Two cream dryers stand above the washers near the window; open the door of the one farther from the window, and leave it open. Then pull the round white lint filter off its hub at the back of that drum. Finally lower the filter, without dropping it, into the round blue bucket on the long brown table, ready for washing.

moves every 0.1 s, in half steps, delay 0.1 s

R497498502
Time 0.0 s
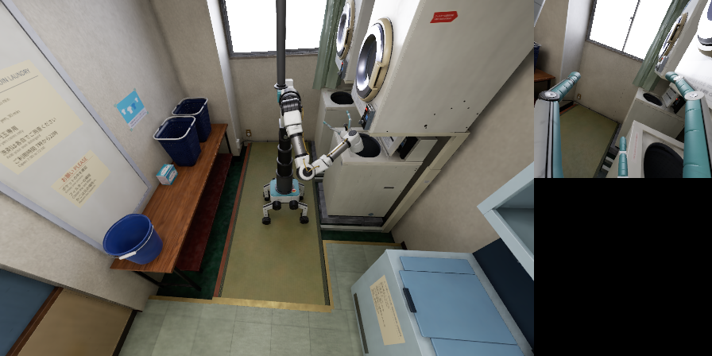C548 R615703563485507599597518514175t500404700i583548700m417548700e545712453

B497500501
B490502502
B479503504
B468505506
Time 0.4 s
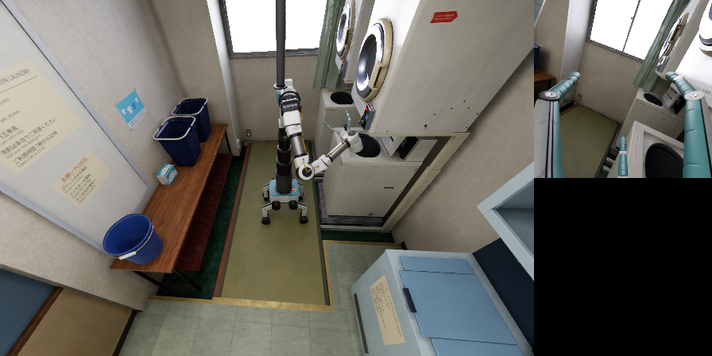C548 R613703564484507599597518514175t500404700i583548700m417548700e544712453

B458507507
B449508509
B442509510
B436509512
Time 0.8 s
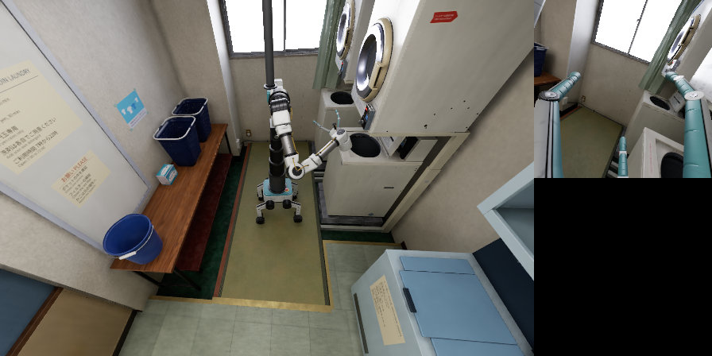C548 R592703570482507598597518517175t500404700i583548700m417548700e524712457

B433510512
R498498501 B430510513
B430510512
B432510512
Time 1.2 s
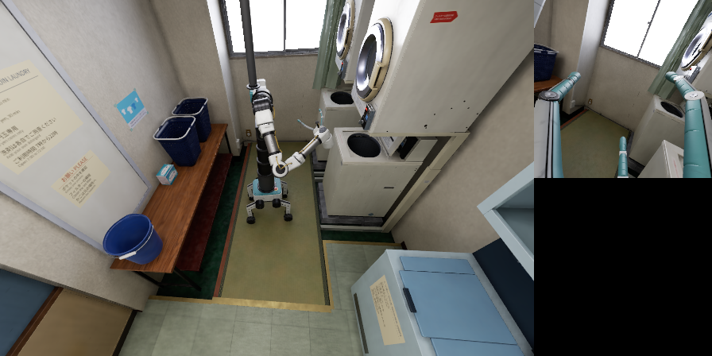C548 R567703576478507597596518520175t500404700i583548700m417548700e506712461

B435509512
B440509511
B447508510
B455507508
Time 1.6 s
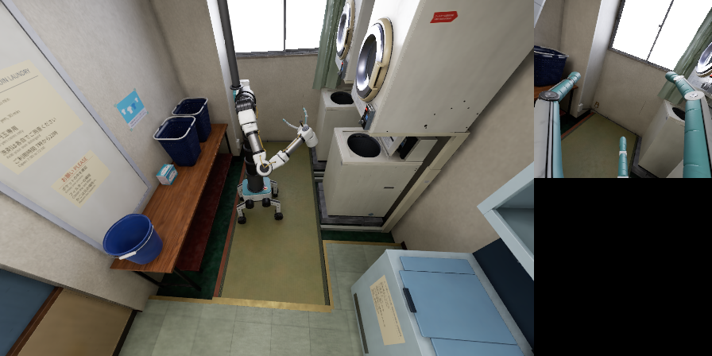C548 R537703581475507597596517523175t500404700i583548700m417548700e478712465

B464505507
B474504504
B485503502
hold
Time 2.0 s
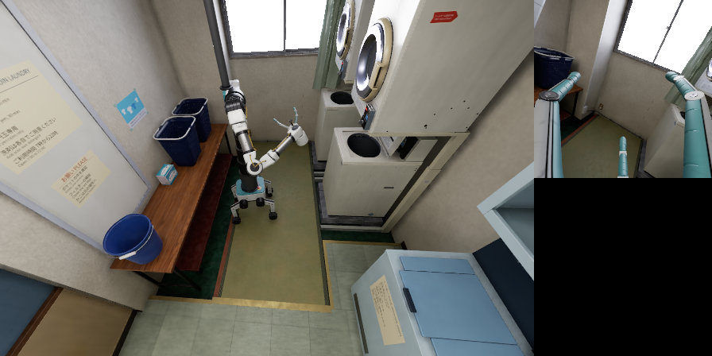C548 R523702585473507596595517525175t500404700i583548700m417548700e468712466

hold
hold
hold
hold
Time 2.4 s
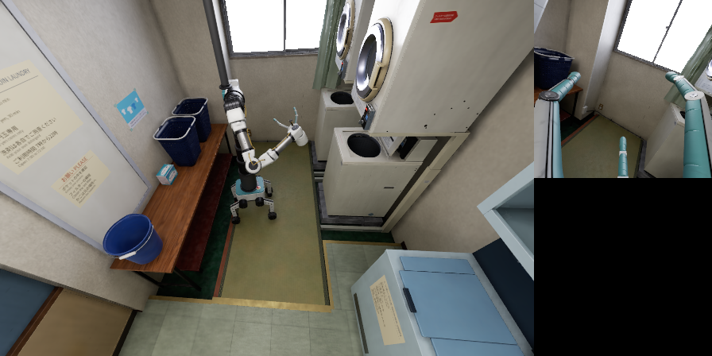C548 R526703584474507596595518525175t500404700i583548700m417548700e468712466

hold
hold
hold
hold
R514492492499500488500t500504500i496498500m504498500
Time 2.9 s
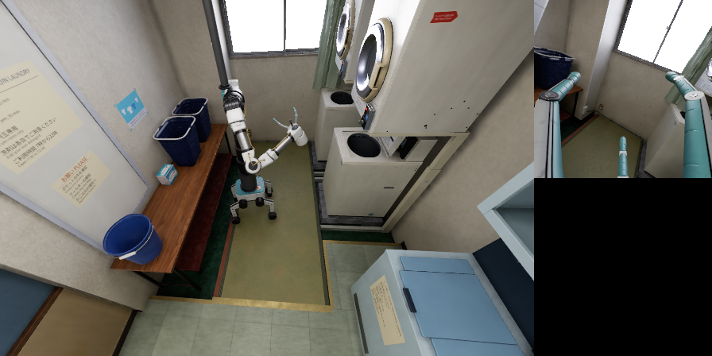C548 R525703584474507596595517525175t500404700i583548700m417548700e468712466

R526484485499500476500t500510500i492495500m509495500
R540474477498500464500t500512500i490494500m510494500
R547470472497498457500t500511500i490495500m509495500
R550466470498498451500t500511500i490495500m509495500
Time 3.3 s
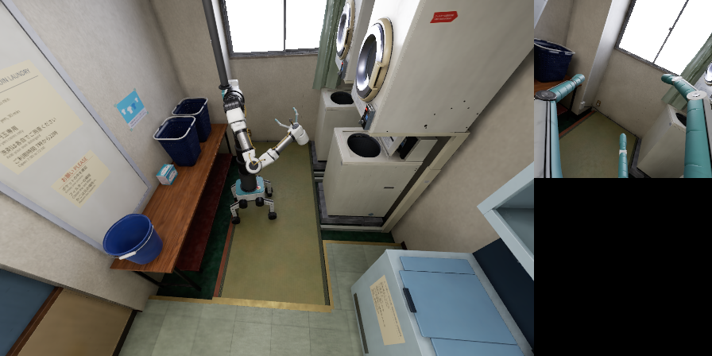C548 R529701582475511596597505525155t500416700i573542700m427542700e471711466

R553464467497498450500t500511500i491495500m509495500
R555464466497498450500t500511500i491494500m509495500
R555462466497498450500t500511500i491494500m509494500
R555462466498498448500t500511500i491494500m510494500
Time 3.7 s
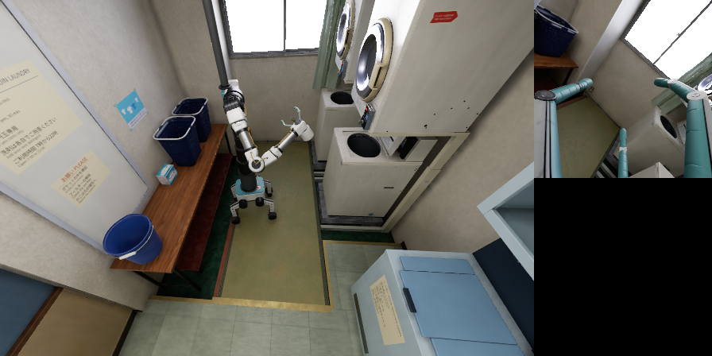C548 R536696577478519596594479526127t500431700i560535700m439535700e477708466

R555460466498498448500t500511500i490495500m510494500
R556458465497498450500t500511500i490495500m510495500
R556456462497498450500t500511500i490494500m510495500
R556456462497498450500t500512500i490494500m510494500
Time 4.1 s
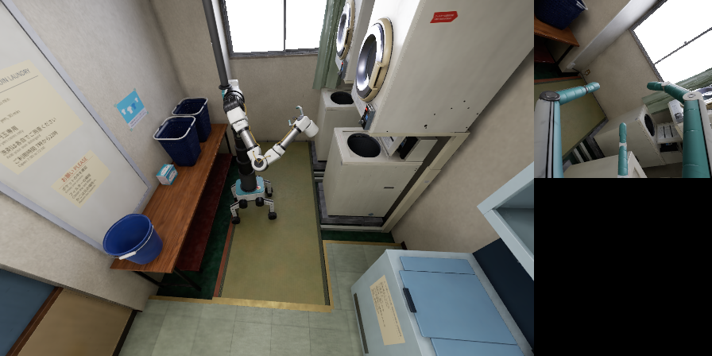C548 R545690572483527595584454528097t500446700i548528700m452528700e482706467

R555456460497498450500t500510500i490494500m510494500
R557454459497498450500t500507499i491495499m509495499
R556452458496498448500t500525495i469482493m531482493
R556452458496498448500t500502500i498499500m502499500
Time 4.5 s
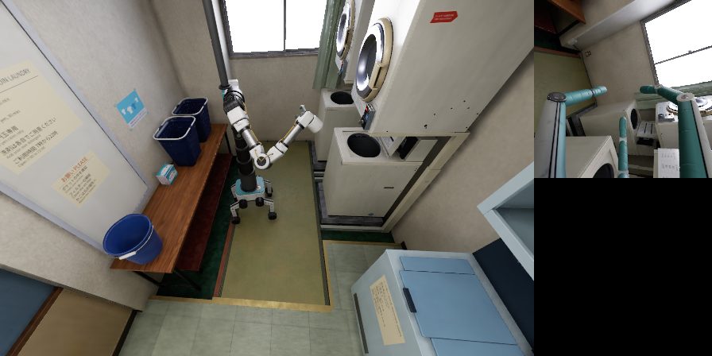C548 R553684567489532594571436530072t500458699i537521699m463521699e486703467

R557450456494498449500t500493502i508505502m492505502
R556448455494498449500t500487502
R558448453494498449500
R555448453494498449500
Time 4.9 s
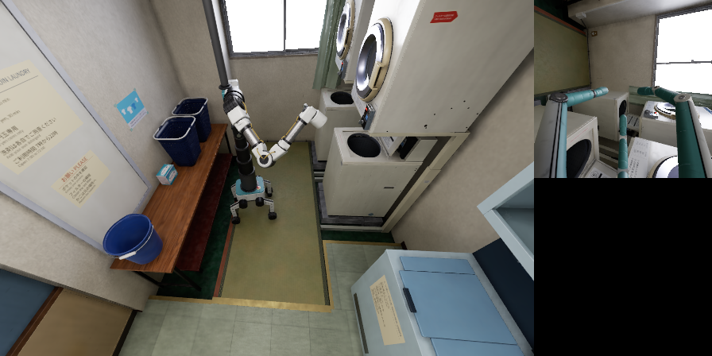C548 R562677560498536593549419533067t500459700i534520700m466520700e491700468

R555446453496498448500
R555444453495498451500
R556444452494498449500
R556442452494498449500
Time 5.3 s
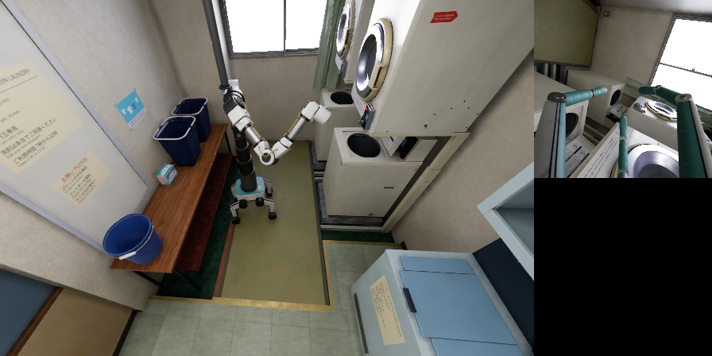C548 R571669553507539592525410536070t500458699i535521700m465521700e495696468

R555442450494498449500
R555442450494498449500
R556442448494498449500
R556442448494498449500
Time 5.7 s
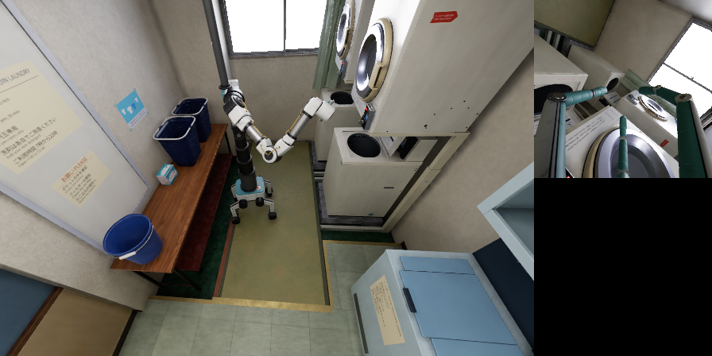C548 R580660545516539591499408539070t500458699i535521700m465521700e499692469

R556440448494500449500
R554442449494500449500
R554442449492500450500
R554442449492500450500
